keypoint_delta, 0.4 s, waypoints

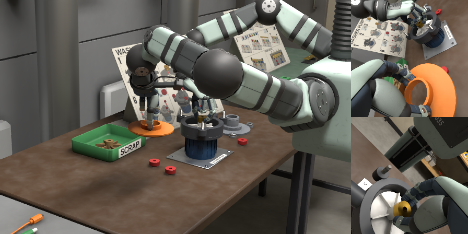R 95 523 1587, 1 100 1, 77 0 -64, 24, tips 12 21 105, 20 57 105, 5 57 105, -9 33 55. L -44 466 1360, 1 100 0, -7 0 -100, 45, tips 13 -9 105, 20 -67 106, 5 -67 105, -9 -36 47. Base. Camera 643, 1 32 95, 100 -3 0

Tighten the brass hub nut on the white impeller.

R501500501537500497468500501t502514497i499495499m500492498r500500497 L500500500501500515499500486t500484498i499508499m500508498r500500500 B500500500
